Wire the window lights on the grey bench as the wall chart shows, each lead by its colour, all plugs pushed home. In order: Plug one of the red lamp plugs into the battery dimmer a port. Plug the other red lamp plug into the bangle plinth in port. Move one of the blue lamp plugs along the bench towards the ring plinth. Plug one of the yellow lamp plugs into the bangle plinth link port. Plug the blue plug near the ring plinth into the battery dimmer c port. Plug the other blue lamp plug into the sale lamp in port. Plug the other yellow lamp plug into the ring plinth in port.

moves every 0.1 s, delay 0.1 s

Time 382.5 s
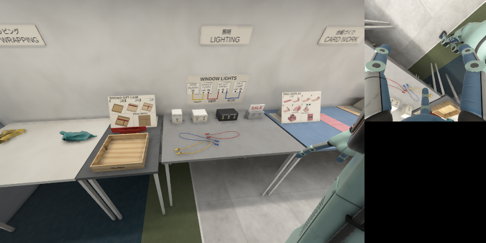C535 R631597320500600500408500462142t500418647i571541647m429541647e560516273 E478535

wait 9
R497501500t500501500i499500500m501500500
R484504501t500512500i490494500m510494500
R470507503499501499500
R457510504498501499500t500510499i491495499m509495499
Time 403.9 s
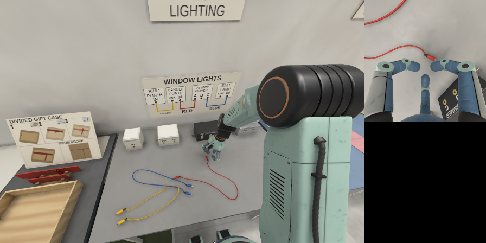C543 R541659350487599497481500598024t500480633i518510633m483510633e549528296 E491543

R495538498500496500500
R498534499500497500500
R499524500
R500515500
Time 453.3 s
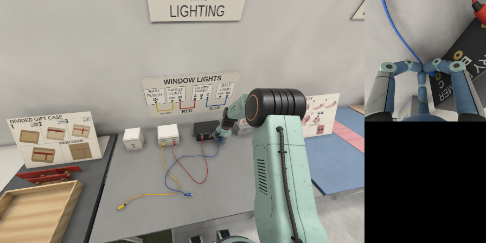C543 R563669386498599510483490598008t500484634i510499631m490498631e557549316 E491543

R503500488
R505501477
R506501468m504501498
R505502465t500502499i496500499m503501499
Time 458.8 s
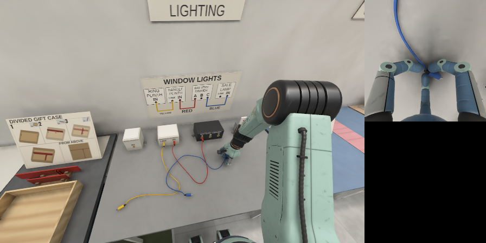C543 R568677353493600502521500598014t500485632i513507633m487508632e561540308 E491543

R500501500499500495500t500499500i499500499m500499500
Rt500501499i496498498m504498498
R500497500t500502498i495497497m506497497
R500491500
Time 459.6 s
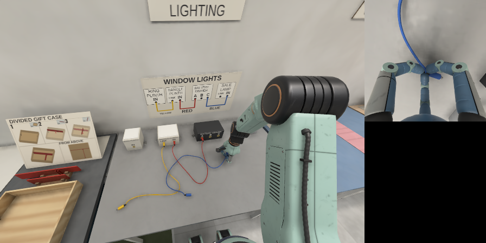C543 R568670353500600500521500598006t500489631i510505631m490505631e558536304 E491543

hold
Rt500502500
hold
R500498501500499499500
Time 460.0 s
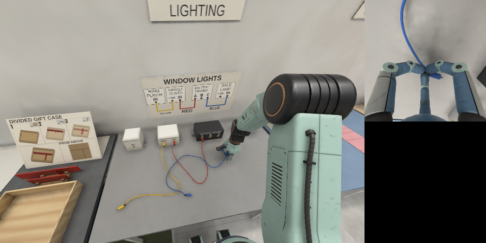C543 R568668353500600500521500598006t500489631i510505632m490505631e558535303 E491543

R498490508501494499500i496498498m504499498
R496484518502489500500
R495489529503486500500i495498498
R494498537504485500500t500502499
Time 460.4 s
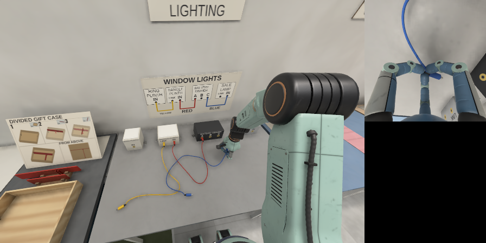C543 R567665357501600502512498599005t500490632i510505632m490505631e557534302 E491543

R493507540504484500500
R493512537504485500500
R495513529504490500500
R497512520503495500500
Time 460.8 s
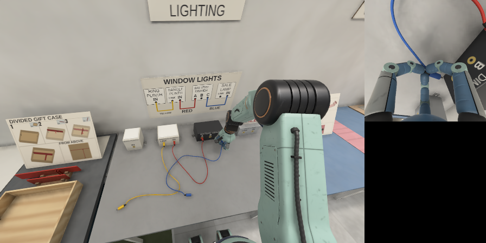C543 R564667374500600507489493599005t500490632i509505632m490505631e557541309 E491543

R498507511501497500500
hold
R500500500501500500500
hold
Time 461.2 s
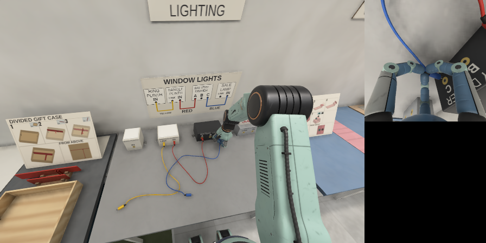C543 R563670379499600509484491598005t500490632i509505632m490505631e556545313 E491543

hold
R502501502501500501500
R503501504501499501500
R502500505
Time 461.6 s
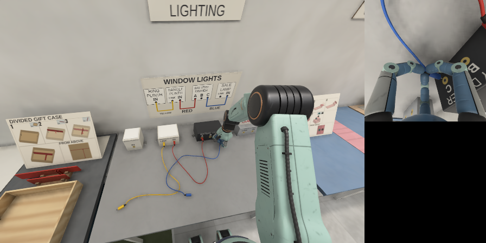C543 R564670380499599510484490598005t500490632i509505632m490505631e557545313 E491543

R500500506
R499500506
R499500506
R499500508
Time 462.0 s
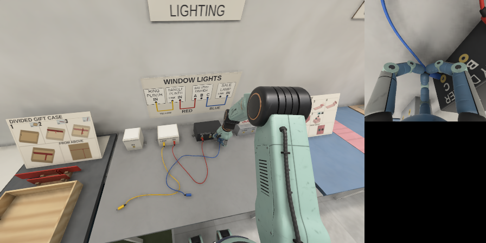C543 R564670382498599510483490598005t500490632i509505632m490505631e557547314 E491543

R499500509m505499498
R498499510
R498499512
R498499512
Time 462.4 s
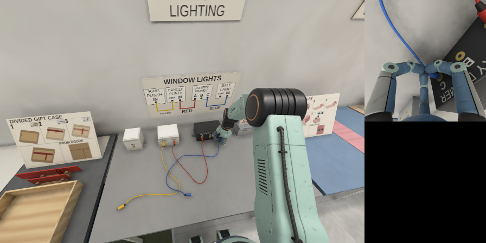C543 R563670385498599510483490598004t500489632i509502632m490502631e557549316 E491543

R498498512501500500500
R498499509
R498498508
R499499505
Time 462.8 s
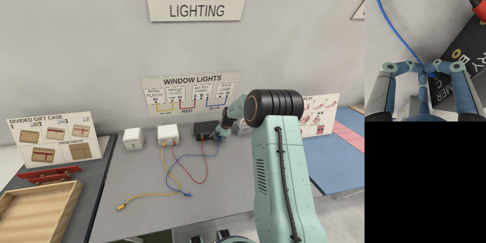C543 R563670387498599510483490598005t500487633i509500632m490499631e557550317 E491543

R500499502
R500499502
hold
Rt500505498
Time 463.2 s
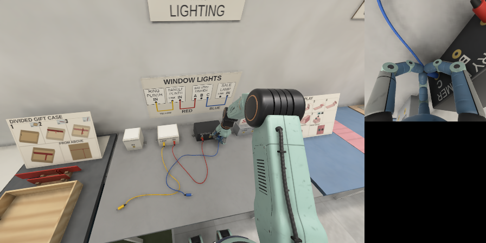C543 R563670386498599510483489598005t500488633i509501632m490500631e557549316 E491543

R499500503
Ri496501498m504501499
R500500502t500501498i498502498m501503499
R500499501t500496499i504506500m496506501
R500498501t500492500i507508500m493507501
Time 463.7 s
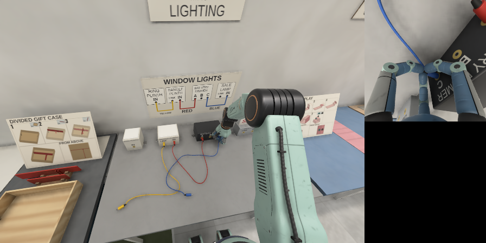C543 R563670386498599510483489598005t500488633i509502632m490501631e557549316 E491543

R500496500t500492500i508508501m493508502
R500492499i507507501m495507501
R500487497t500498500i505506502m498503501
R500480490i503505501m500501500
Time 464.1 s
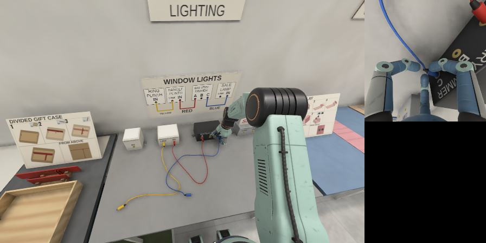C543 R563668386498599511483489598023t500480632i517508632m483509632e557548315 E491543

R500475481499502500500t500501500i501502501
R494476469499508499500t500501500i499499500
R486480459499515499500i498498500
R478485455498521498500
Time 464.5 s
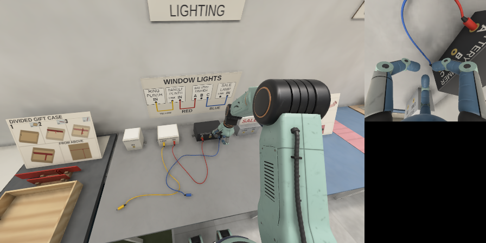C543 R562659377499599511488489599026t500480632i519512633m483510633e555538306 E491543

R473491455497526498500
R469495456497528498500
R468497457497528498500
R467499458497528499500
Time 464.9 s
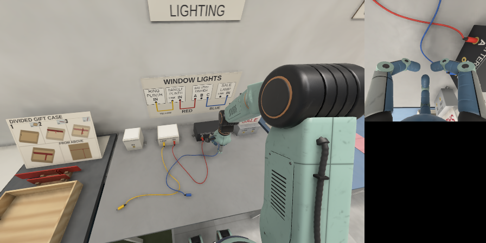C543 R552654357505600508524491597024t500480632i517510633m483510633e549527294 E491543

R465500459497528499500
R464500460496528499500
R465501461496527500500
R464502462497527501500
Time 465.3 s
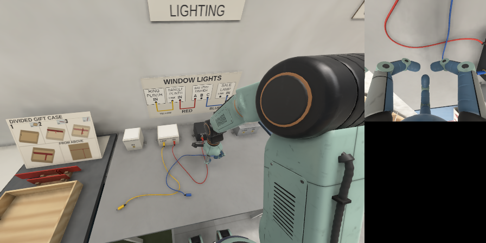C543 R537653339510600500562494578024t500480632i517510633m483510633e542522286 E491543

R463502462497528501500
R463503462496528501500
R462503462496528501500
R462504464497527502500
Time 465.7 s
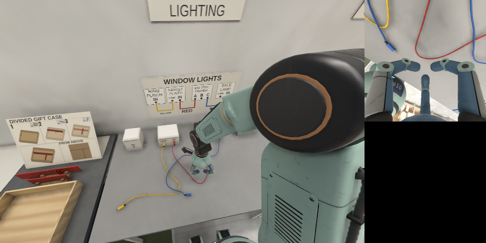C543 R521654321508599493588496546024t500480632i517510633m483510633e537520281 E491543

R464504467497525502500
R470504473497519502500
R478505480498512502500
R488504489499506502500
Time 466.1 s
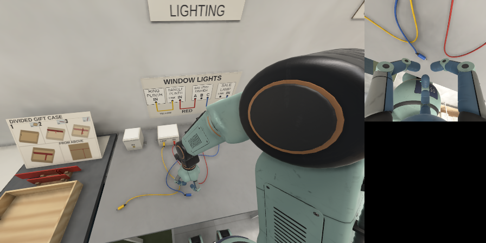C543 R506656306503599487599498512024t500480632i517510633m483510633e532520278 E491543

hold
hold
hold
R498515496500502500500
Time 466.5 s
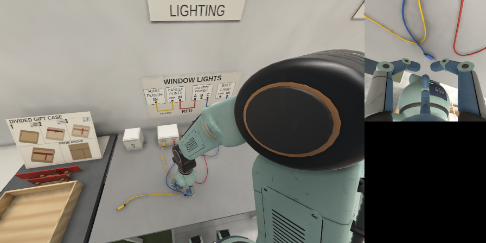C543 R503657303501599486600500507024t500480632i517510633m483510633e531520278 E491543

R497531493500504500500
R498538493499503500500
R499537495500502500500
R499528498
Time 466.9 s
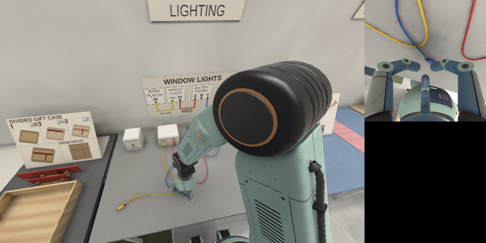C543 R502668301501599485600500503024t500480632i517510633m483510633e525526286 E491543

R500519499500501501500
R500510500
hold
hold
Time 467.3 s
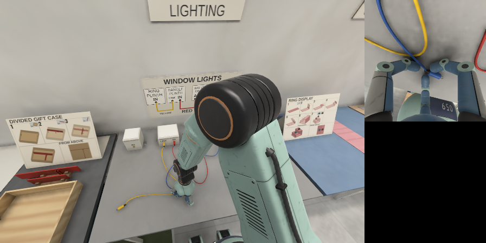C543 R502677300500599485600500501023t500480632i516510631m483510633e521532292 E491543

Ri502500502
R500501499t500504500i498498502m504497500
R500500498500499500500
R501499497501499500500t500505500i498498502m504497500
R501500498504499499500t500504500i497498501m504498500
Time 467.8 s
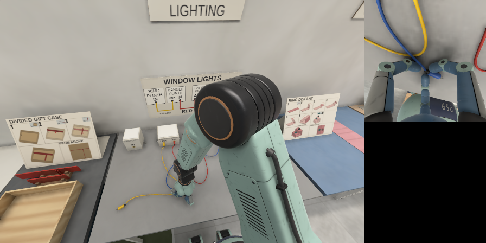C543 R502677300500599486600500502018t500483632i514508632m485508633e521532291 E491543

R500501499507498500500t500504500i496498500m504498500
R500501500508498500500t500504500i500501500m501500500
R500501500508498500500t500501499i498499499m503499498
R499501500505498501500t500502498i495497497m506497497
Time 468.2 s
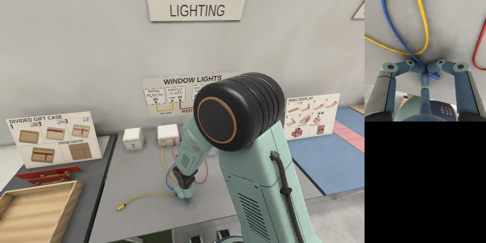C543 R503677300500600495600500504011t500488633i512507633m488506633e520530289 E491543

Rt500502498i494497497m506497497
R500497500
R500491500
R500481500
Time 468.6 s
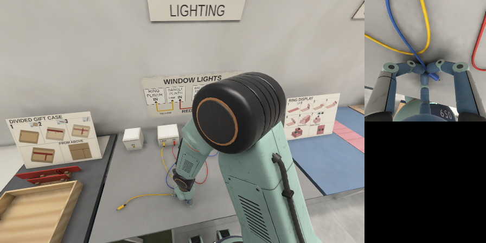C543 R502677300499600499600501506007t500490631i511505632m489505632e520529288 E491543

R500475500
R500482499
hold
R500500500
